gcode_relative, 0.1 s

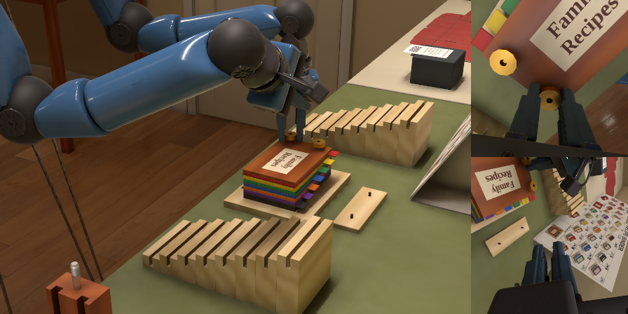R 590 -15 1068, 30 76 -58, 21 54 82, 10. L 547 192 911, 0 0 -100, -97 -23 0, 24. Base. Camera 711 -1056 1476, -19 88 -44, 98 21 -1

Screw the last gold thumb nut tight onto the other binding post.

T2 G91 G1 X0.0 Y0.0 Z0.0 A0.0 B0.0 C-12.8 S14.0
